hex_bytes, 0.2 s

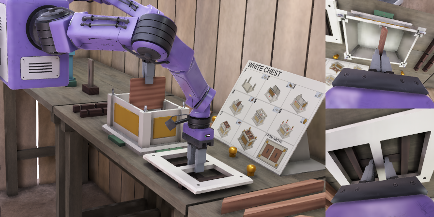R 123 569 1500, -1 100 0, -49 0 87, 28. L -33 386 1825, 0 100 0, -49 0 87, 7. Base. Camera 1417, 1 26 97, 100 -5 0

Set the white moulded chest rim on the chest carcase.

802801806800800800E577FB7FB9B1800800800FFF800800800
